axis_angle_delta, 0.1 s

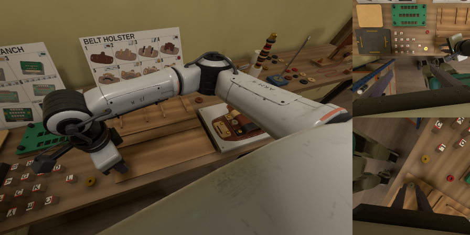R 341 68 48, 0 0 -100, 97 26 0, 31. L 300 309 314, 0 0 -100, 0 -100 0, 128. Base. Head -25 52. Camera 138 -32 472, 56 -26 -79, -43 -90 0

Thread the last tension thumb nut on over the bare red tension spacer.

right position: 0.0 0.0 -1.2; gripper: 3.5
base: 0.0 0.0 0.0
head: 0.1 -0.1
